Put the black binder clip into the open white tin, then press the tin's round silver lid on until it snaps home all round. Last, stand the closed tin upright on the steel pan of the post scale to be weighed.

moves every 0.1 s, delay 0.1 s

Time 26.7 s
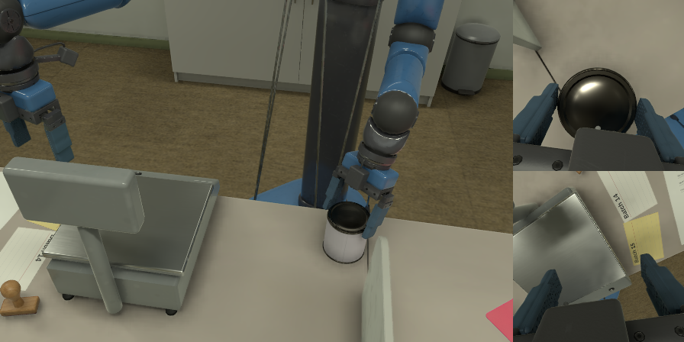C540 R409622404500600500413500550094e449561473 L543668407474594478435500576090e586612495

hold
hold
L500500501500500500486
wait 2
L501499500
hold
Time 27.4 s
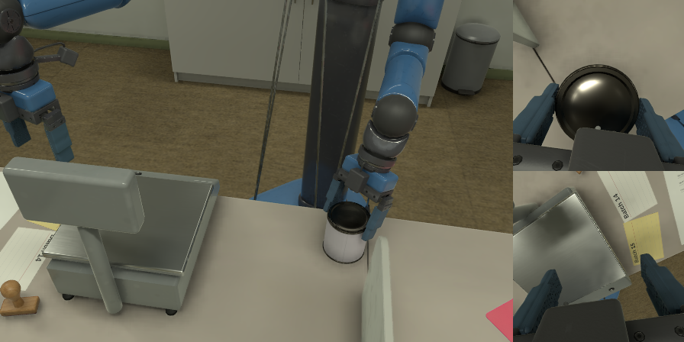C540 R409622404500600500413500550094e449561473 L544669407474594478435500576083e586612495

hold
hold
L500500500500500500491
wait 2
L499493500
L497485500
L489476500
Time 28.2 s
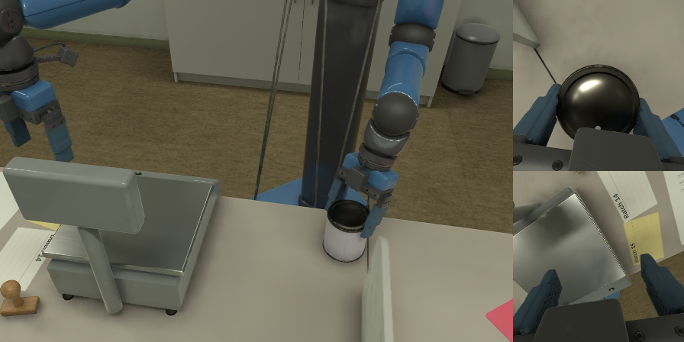C540 R409622404500600500413500550094e449561473 L544667407474594478435500576082e586612495

L479470500
L469468499
L461469499
L457473499
L455476499
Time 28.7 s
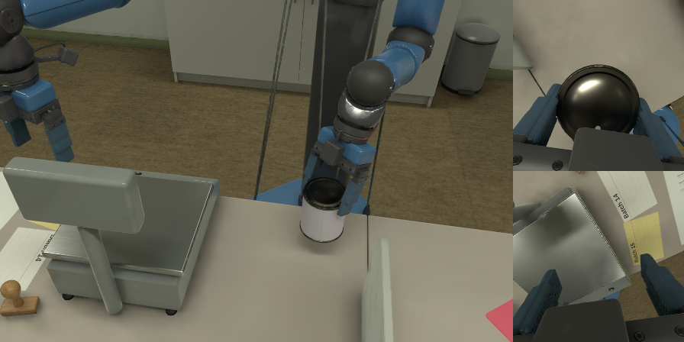C540 R409622404500600500413500550094e449561473 L528651407474594478435500576082e583613489

L454478499
L453480499
L452483500
L452484500
L451486499
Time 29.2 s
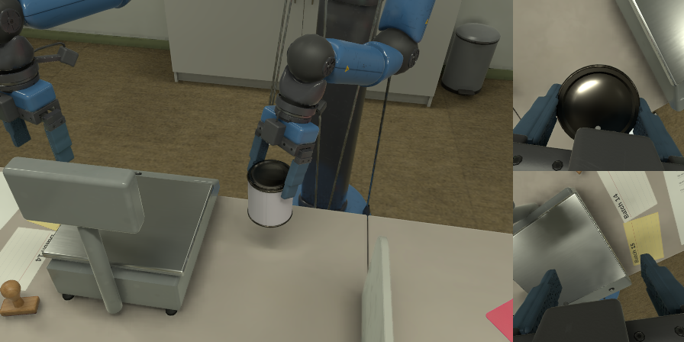C540 R409622404500600500413500550094e449561473 L502641406474594478435500576082e571610476

L450488499
L450490499
L450492499
L450495499
L450498499
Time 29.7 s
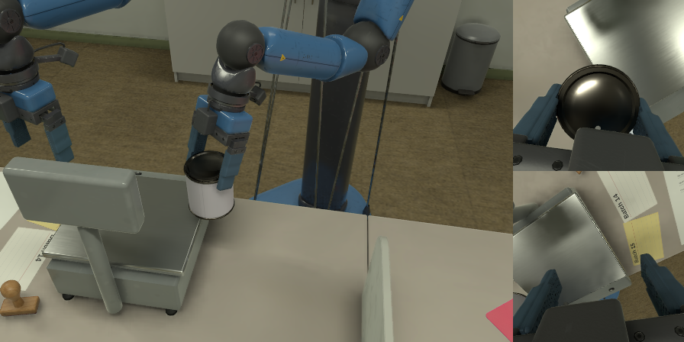C540 R409622404500600500413500550094e449561473 L474636405474594478435500576082e552603466

L450501500
L450502500
L453504499
L458505499
L469504500
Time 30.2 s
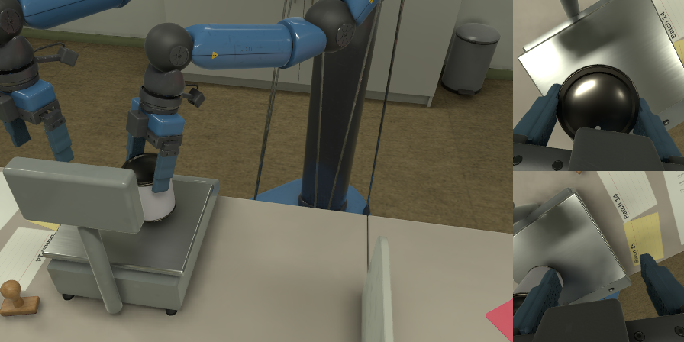C540 R409622404500600500413500550094e449561473 L447637405475594478435500576082e533590459

L481502499
L492501499
L499500500
hold
hold
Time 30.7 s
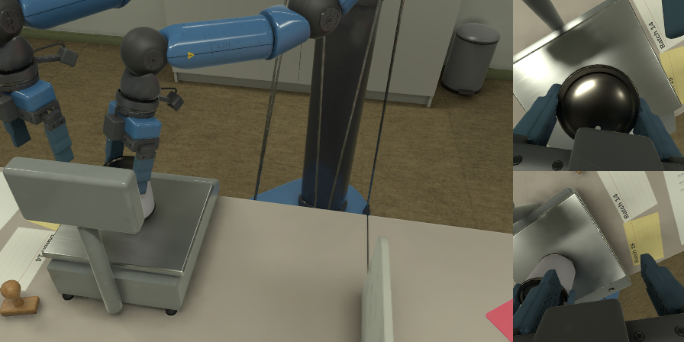C540 R409622404500600500413500549094e449561473 L440638404474594478435500576082e525582457

L500502500
L500505500
L500508500
L501509500
L501508500
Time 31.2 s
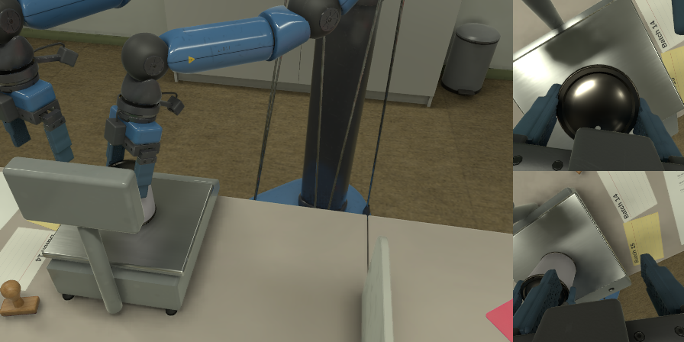C540 R409622404500600500413500550094e449561473 L440641404474594478435500576082e525582457

L500505500500500500512
L500502500
hold
hold
hold
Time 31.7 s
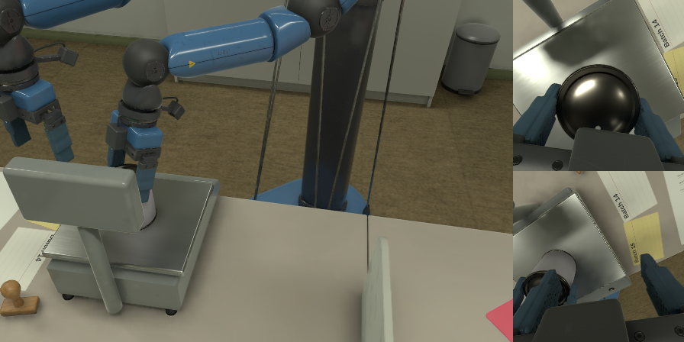C540 R409622404500600500413500550094e449561473 L440643404474594478435500576092e524581456

hold
hold
hold
hold
L501494501
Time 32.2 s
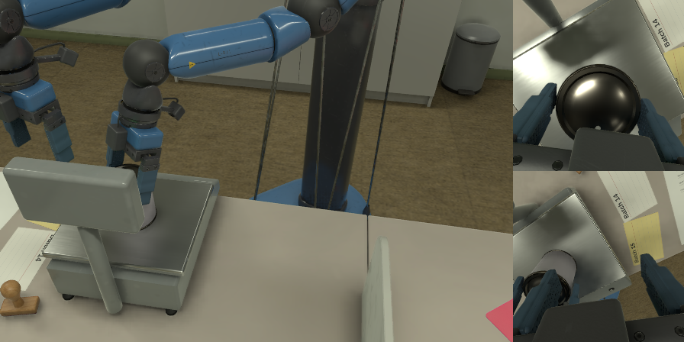C540 R409622404500600500413500550094e449561473 L440643404474594478435500576094e524581457

L503488503
L508479506
L512472510
L516469514
L520470517
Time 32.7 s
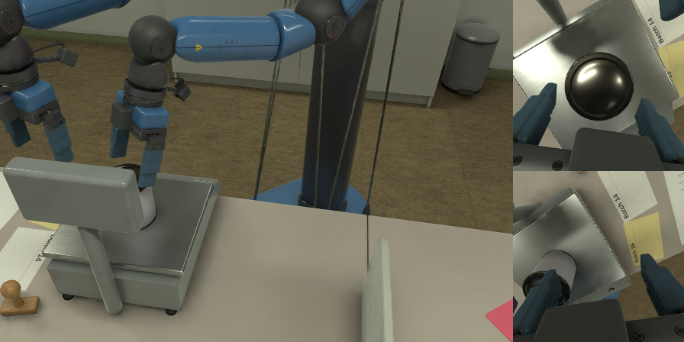C540 R409623404500600500413500550094e449561473 L444633408474594478435500576094e528586459

L522474519
L522480519
L518488514
L512495509
L506499505
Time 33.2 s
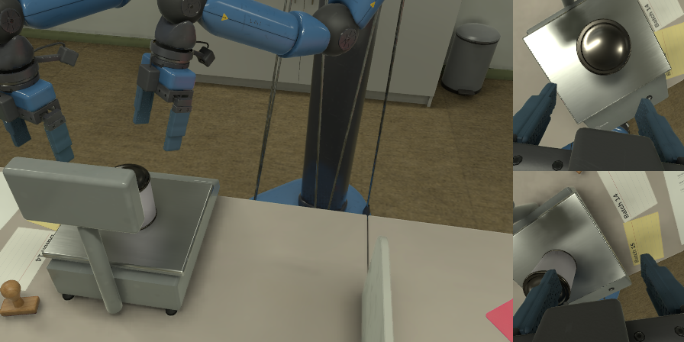C540 R409622404500600500413500550094e449561473 L454622416474594478435500576094e536594464

hold
hold
hold
hold
hold
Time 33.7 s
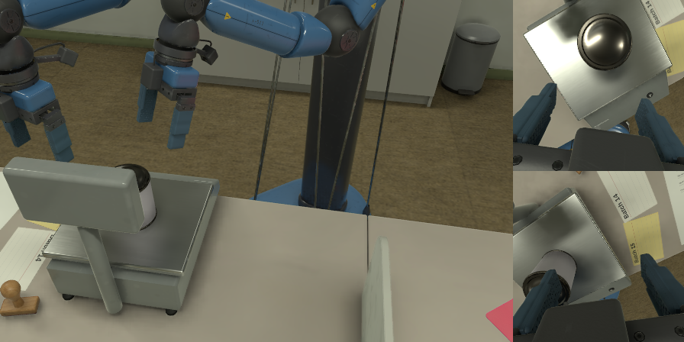C540 R409622404500600500413500550094e449561473 L455622417474594478435500576094e537595465

hold
hold
hold
hold
hold
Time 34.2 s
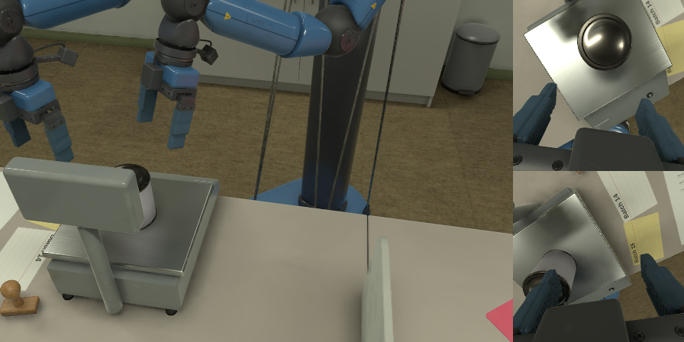C540 R409622404500600500413500550094e449561473 L455622417474594478435500576094e537595465

done
